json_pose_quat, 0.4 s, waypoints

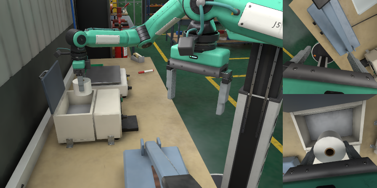R 438 -631 233, 0 0 -100, -68 -74 0, 79. L 578 -22 400, 0 0 -100, 0 -100 0, 110. Camera 1009 174 634, -70 -57 -43, -63 78 -1
{"right": {"position": [0.438, -0.631, 0.233], "rotation": [0.001, -0.932, 0.363, -0.001], "gripper": 0.079}, "left": {"position": [0.578, -0.022, 0.400], "rotation": [0.001, -1.000, 0.000, 0.001], "gripper": 0.110}}

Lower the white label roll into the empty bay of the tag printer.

{"right": {"position": [0.454, -0.658, 0.205], "rotation": [-0.001, -0.923, 0.384, -0.004], "gripper": 0.069}, "left": {"rotation": [0.000, -1.000, 0.000, 0.001]}}
